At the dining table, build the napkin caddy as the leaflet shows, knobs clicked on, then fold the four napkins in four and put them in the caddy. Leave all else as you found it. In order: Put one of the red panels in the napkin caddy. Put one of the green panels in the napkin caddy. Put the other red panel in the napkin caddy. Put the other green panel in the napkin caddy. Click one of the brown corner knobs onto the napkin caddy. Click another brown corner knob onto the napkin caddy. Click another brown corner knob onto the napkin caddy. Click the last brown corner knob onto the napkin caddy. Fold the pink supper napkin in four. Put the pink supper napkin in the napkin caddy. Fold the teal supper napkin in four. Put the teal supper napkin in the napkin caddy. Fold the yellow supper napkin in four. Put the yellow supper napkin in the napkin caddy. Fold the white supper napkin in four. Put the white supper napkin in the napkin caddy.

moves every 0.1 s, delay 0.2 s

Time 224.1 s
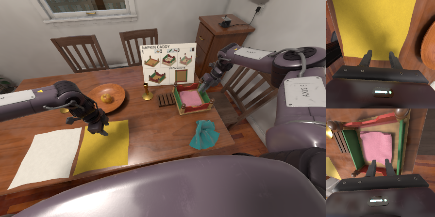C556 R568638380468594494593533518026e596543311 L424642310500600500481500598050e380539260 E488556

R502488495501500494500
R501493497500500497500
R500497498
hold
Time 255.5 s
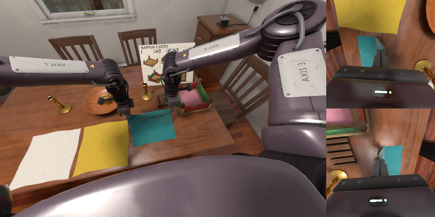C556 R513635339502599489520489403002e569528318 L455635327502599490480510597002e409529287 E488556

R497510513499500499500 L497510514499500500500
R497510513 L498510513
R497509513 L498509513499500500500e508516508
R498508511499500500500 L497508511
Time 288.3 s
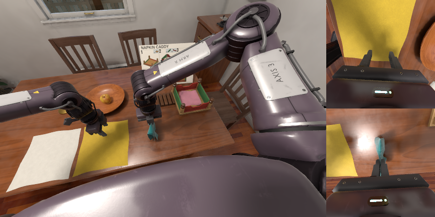C556 R486633316500600500598500521003e551528320 L423642309501600500480500598049e380539258 E488556

hold
hold
hold
hold
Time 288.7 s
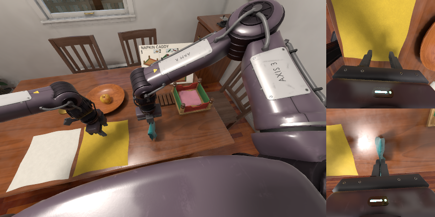C556 R486632317500600500598500521003e551527319 L423642309501600500480500598049e380539258 E488556

hold
hold
hold
hold
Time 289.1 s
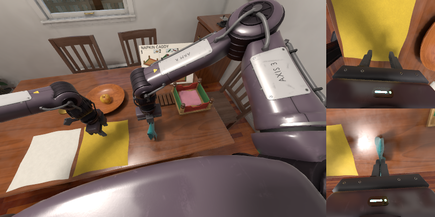C556 R486632317500600500598500521003e551527319 L423642309501600500480500598049e380539258 E488556

hold
hold
hold
hold
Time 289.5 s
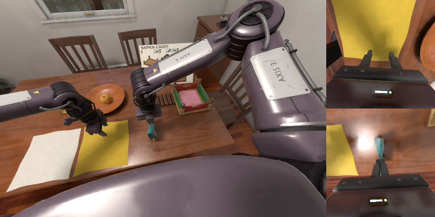C556 R486632317500600500598500521003e551527319 L423642309501600500480500598049e380539258 E488556

hold
hold
hold
hold
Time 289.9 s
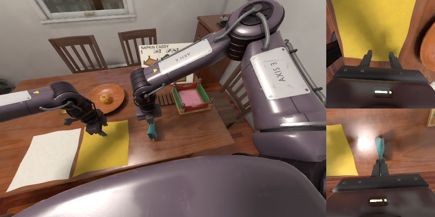C556 R486632317500600500598500521003e551527319 L423642309501600500480500598049e380539258 E488556

hold
R502499503
R503499509
R505499518
R507499525e504498500
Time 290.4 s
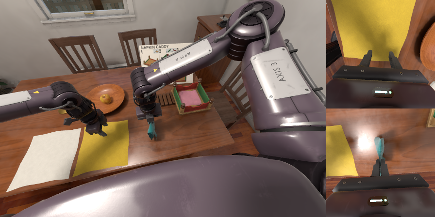C556 R486632319500600500598500521003e552527320 L423642309501600500480500598049e380539259 E488556

R508499529500501501500e504498500
R508499531
R508499531
R508500531
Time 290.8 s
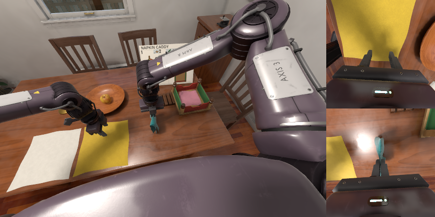C556 R489633331500600500598500520003e554527319 L423642309501600500480500598049e380539259 E488556

R508499531501500500500
R508499531
R508499531
R508499531
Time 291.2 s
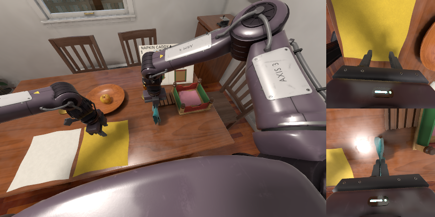C556 R492633346500600500598500520003e554528320 L423642309501600500480500598049e380539258 E488556

R510499531
R512499530
R517499527e501509502
R521499523e504510503
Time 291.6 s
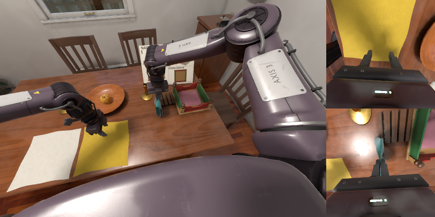C556 R496632360500600500598500520003e553529320 L423642309501600500480500598049e380539258 E488556

R526499520e509507502
R528500517e511508502
R529501515e512509502
R528500513
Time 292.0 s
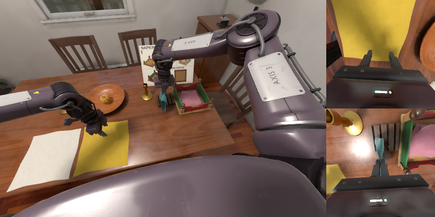C556 R507632369500600500598500520003e557532321 L423642309501600500480500598049e380539258 E488556

R523500509500500501500
R517500505500500502500e512510501
R515500503500500502500
R516501502499501502500
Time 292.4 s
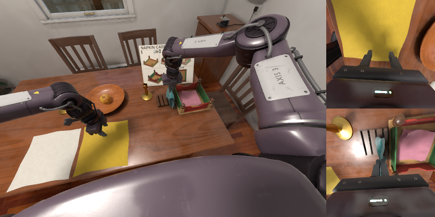C556 R516633374498600500598502520003e564535321 L423642309501600500480500598049e380539258 E488556

R515500502499500503500
R515501502500500503500
R515501502500500503500
R515501501
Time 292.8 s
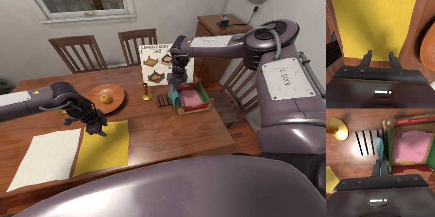C556 R523633375494600499598506520003e570536320 L423642309501600500480500598049e380539258 E488556

R515501501499500502500
R514502502499500503500
R514503502500500503500
R514504501500500504500
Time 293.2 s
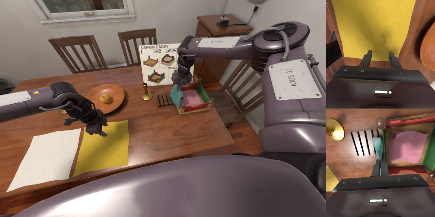C556 R529634377490600498598510520003e575536319 L423642309501600500480500598049e380539258 E488556

R514505501499501505500
R513506501499500505500
R512507501499500505500
R512507501499500505500
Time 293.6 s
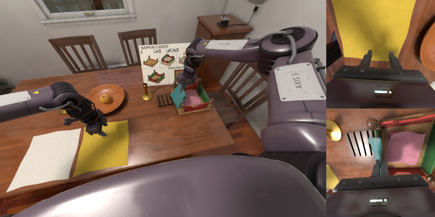C556 R535637378484599497597516519003e580539318 L423642309501600500480500598049e380539258 E488556

R512507501499500505500
R512507501499500505500
R511508501499500505500
R511508501499500505500
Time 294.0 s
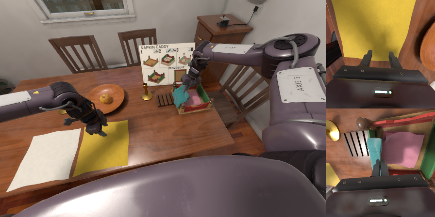C556 R540640379476597495595524519003e584542317 L423642309501600500480500598049e380539258 E488556

R511509501500500505500
R510509501500500505500
R510509501499500504500
R510509501499500504500
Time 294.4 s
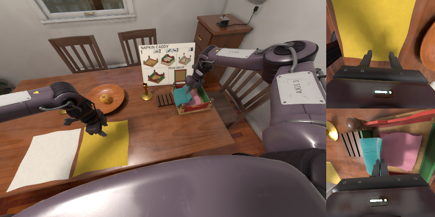C556 R545645380469595494593531519003e587545316 L423642309501600500480500598049e380539258 E488556

R510508501499500505500
R511508500499501505500
R511509500499500505500
R510509501500500504500
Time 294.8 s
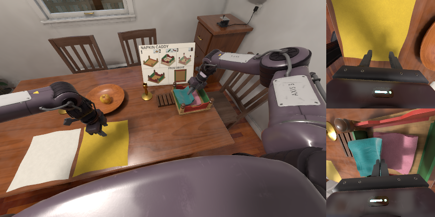C556 R549649381462592493591538518003e588549316 L423642309501600500480500598049e380539258 E488556

R510508501500500503500
R511507501499500503500
R511508501499500503500
R511508501500500503500
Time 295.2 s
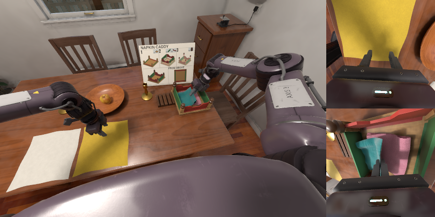C556 R554653382458590491588543518003e587553316 L423642309501600500480500598049e380539258 E488556

R511507500500500503500
R510505500
R508504500
R505502500
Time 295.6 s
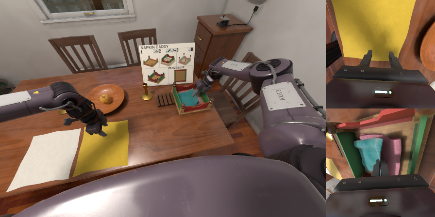C556 R559656383454588491587547518003e585557316 L423642309501600500480500598049e380539258 E488556

hold
hold
hold
R500499498500500501500
hold
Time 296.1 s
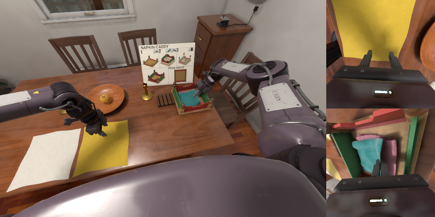C556 R560657383454588491587547518003e585558317 L423642309501600500480500598049e380539258 E488556

hold
hold
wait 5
R501498499
R502498499500500499500
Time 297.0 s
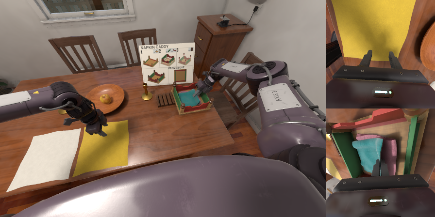C556 R560657383453588491586547518003e585559317 L423642309501600500480500598049e380539258 E488556

R503498499500500498500
R503498499500500498500
R502499499500500498500
R502499499500500499523
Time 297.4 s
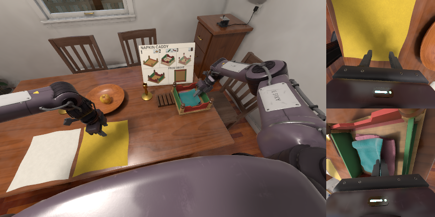C556 R561657383455589491587546518003e584558317 L423642309501600500480500598049e380539258 E488556

hold
hold
hold
hold
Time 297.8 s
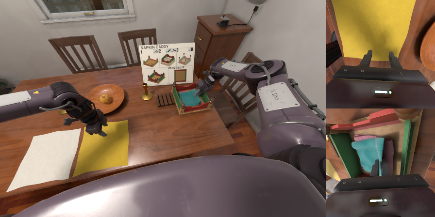C556 R562657384456589491588545518023e584558317 L423642309501600500480500598049e380539258 E488556

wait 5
R499498497
R498498497
hold
hold
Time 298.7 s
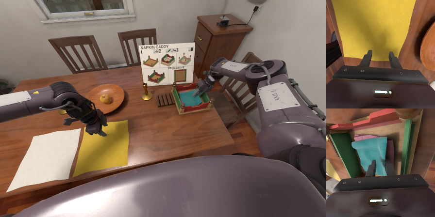C556 R562657383456589491588545518026e584558317 L423642309501600500480500598049e380539258 E488556

hold
R501496499
R503493499
R505489499
R507485499
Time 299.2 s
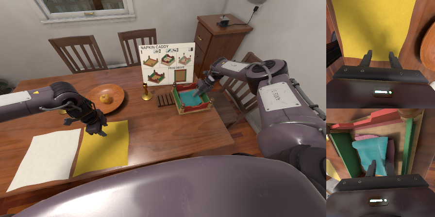C556 R562656384456589491588545518026e584557317 L423642309501600500480500598049e380539258 E488556

R508483500
R508482500
R507481499500500499500
R506479499501500498500e500492500
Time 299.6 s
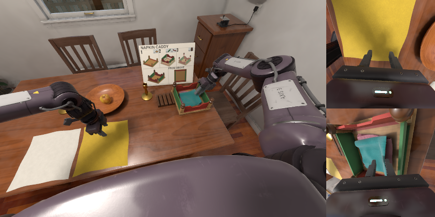C556 R565650384456589491588545518026e586553316 L423642309501600500480500598049e380539258 E488556

R506475499502500493500e500488500
R505471499502500488500e499483501
R503469499503500487500e500481499
R503472499503500488500e499481498
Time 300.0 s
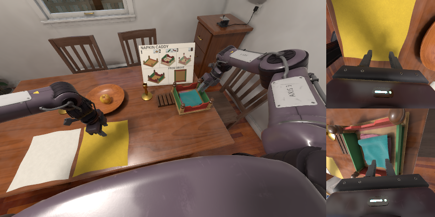C556 R568640385463593493591538518026e589546315 L423642309501600500480500598049e379539258 E488556

R502479498502500491500e494487500
R501487498501500494500
R500493499500500497500
hold
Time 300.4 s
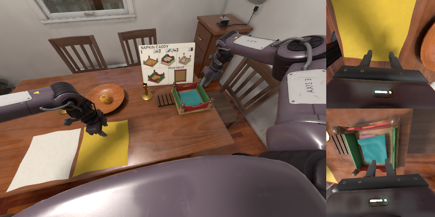C556 R569630385478598496596522520026e590540314 L423642309501600500480500598049e380539259 E488556

hold
hold
B500501500
B500509500
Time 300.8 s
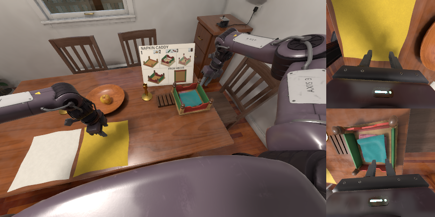C556 R569630385480598496596520519026e590540314 L423643309501600500480500598049e380539258 E488556

B501523500
B501536500
B501539501
B501532501
